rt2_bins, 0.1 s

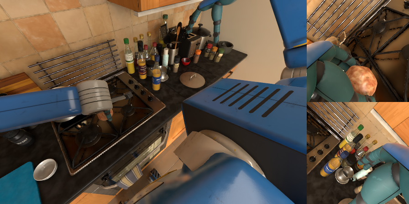R 348 -500 412, 0 0 -100, 100 0 0, 96, tips 15 -12 123, 21 106 124, 4 106 125. L 449 -86 182, 0 0 -100, -100 0 0, 44, tips 15 -14 125, 22 -74 126, 4 -73 126. Base. Camera 111 -51 590, 48 -42 -77, -66 -75 0

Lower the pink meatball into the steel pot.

0 128 127 128 128 128 128 0 128 128 128 128 128 128 128 128 128 128 128 128 128 128 128 178 128 128 128 128 128 128 128 128 128 128 128 128
